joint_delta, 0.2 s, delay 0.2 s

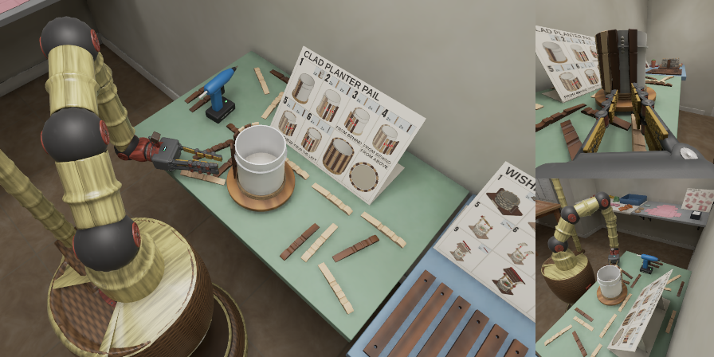R joints -57 39 28 112 -64 91 -1, 399 113 69, 51 -86 1, -86 -51 0, 28. Torso joints 126. Base. Camera 23 -472 1001, 40 38 -83, 69 -72 0

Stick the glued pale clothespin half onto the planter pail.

R481424476537530445448512
